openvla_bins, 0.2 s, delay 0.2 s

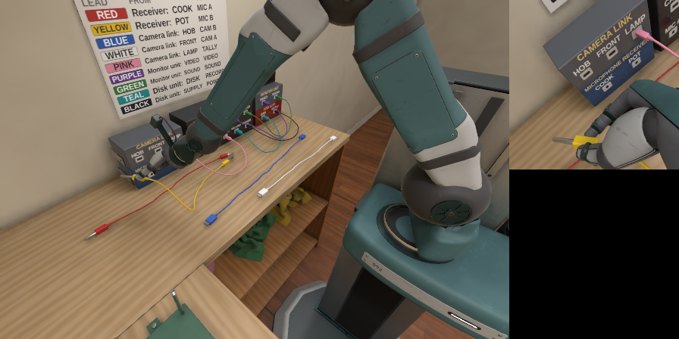R -296 16 622, -82 57 3, -9 -18 98, 1, tips 15 37 125, 15 60 126, 7 45 62. Base. Camera 540, 0 -79 -62

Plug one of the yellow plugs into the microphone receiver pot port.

141 114 147 110 149 144 0 128 128 128 128 128 128 128 128 128 128 128 128
